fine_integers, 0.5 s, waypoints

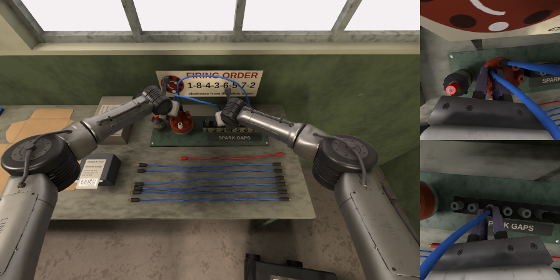R 712 -63 94, 47 11 -87, 26 -97 2, 14. L 738 157 123, 48 -13 -87, -26 -97 0, 14. Base. Head 0 58. Camera 229 0 709, 53 0 -85, 0 -100 0
71150,-6318,9377,-29675,-3967,-7712,1390,73799,15657,12332,29497,-3852,7765,1390,0,0,0,-13,10111

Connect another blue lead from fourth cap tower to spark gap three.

71054,-6309,9382,-29712,-3959,-7675,2936,73700,15670,12417,29507,-3849,7752,2890,-7,10,0,-10,10110
